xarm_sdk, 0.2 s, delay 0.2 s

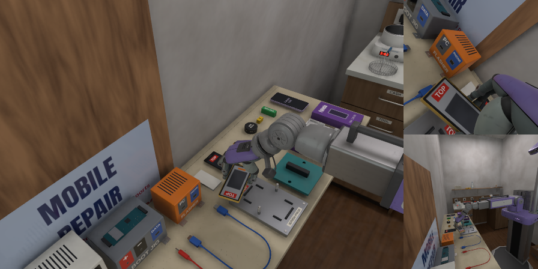R 716 -159 971, 0 -12 -99, 100 3 0, 53, tips 16 14 122, 23 82 124, 6 81 123, -8 28 64, -17 31 57. Base. Camera 539 393 1618, 35 -68 -65, -91 -42 -5
arm.set_servo_cartesian([715.6, -158.5, 971.4, -179.7, 6.7, 91.5])
arm.set_gripper_position(481)
arm.move_thumb(15.7, 14.0, 121.9)
arm.move_index(23.4, 82.2, 123.6)
arm.move_middle(6.3, 81.2, 123.2)
arm.move_ring(-7.8, 28.3, 64.0)
arm.move_little(-17.3, 31.4, 56.6)
base.move(0.0, 0.0, 0.0)

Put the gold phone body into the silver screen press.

arm.set_servo_cartesian([672.0, -153.6, 970.8, -179.5, 7.0, 48.7])
arm.set_gripper_position(347)
arm.move_thumb(16.0, 38.0, 116.2)
arm.move_index(22.9, 74.9, 123.6)
arm.move_middle(6.0, 64.4, 119.3)
arm.move_ring(-8.0, 28.3, 63.6)
arm.move_little(-16.5, 31.1, 57.6)
base.move(0.1, 0.2, 0.0)
